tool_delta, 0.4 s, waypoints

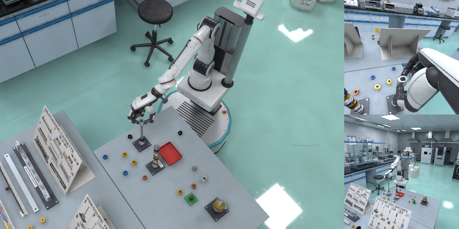R -53 1555 938, 2 91 -41, -100 0 -4, 12, tips 25 42 154, 25 88 156, 10 64 89, -14 60 80, -31 59 72. Base. Camera 1805, 6 84 54, 100 -8 0

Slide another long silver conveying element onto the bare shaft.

R452500606500500500488t501508497i501493497m500499500r500500500l501500500 B500500500
